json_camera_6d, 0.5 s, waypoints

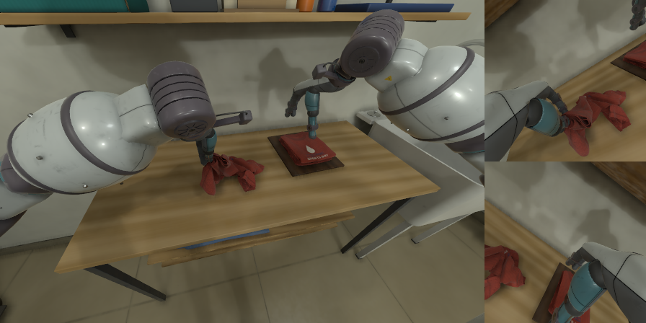R 193 -131 537, 0 73 69, -27 -66 70, 119, tips 21 -14 152, 30 130 154, 6 130 155. L -100 -7 480, 0 72 69, 27 67 -70, 0, tips 24 -64 149, 30 -84 154, 6 -56 151. Base. Camera 502, 0 -73 -68
{"right": {"position": [0.193, -0.131, 0.537], "rotation": [-0.962, 0.188, -0.196, -0.271, -0.660, 0.700], "gripper": 0.119, "thumb": [0.021, -0.014, 0.152], "index": [0.030, 0.130, 0.154], "middle": [0.006, 0.130, 0.155]}, "left": {"position": [-0.100, -0.007, 0.480], "rotation": [0.964, -0.181, 0.195, 0.266, 0.666, -0.697], "gripper": 0.000, "thumb": [0.024, -0.064, 0.149], "index": [0.030, -0.084, 0.154], "middle": [0.006, -0.056, 0.151]}, "base": [0.000, 0.000, 0.000]}

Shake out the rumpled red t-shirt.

{"right": {"position": [0.192, -0.166, 0.505], "rotation": [-0.962, 0.185, -0.200, -0.272, -0.654, 0.705], "gripper": 0.119, "thumb": [0.021, -0.014, 0.152], "index": [0.030, 0.130, 0.154], "middle": [0.006, 0.130, 0.155]}, "left": {"position": [-0.100, -0.042, 0.447], "rotation": [0.962, -0.186, 0.199, 0.272, 0.654, -0.706], "gripper": 0.000, "thumb": [0.025, -0.080, 0.141], "index": [0.030, -0.070, 0.150], "middle": [0.007, -0.053, 0.149]}, "base": [0.000, 0.000, 0.000]}
